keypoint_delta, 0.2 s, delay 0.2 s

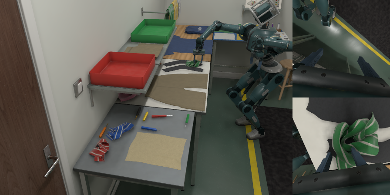R 488 1062 2484, -1 100 0, -99 -1 15, 60. L 867 914 2031, 0 100 0, 17 0 -98, 110. Base. Camera 1095, -1 51 86, 100 3 0

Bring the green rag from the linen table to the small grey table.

R500499500448501508552501492
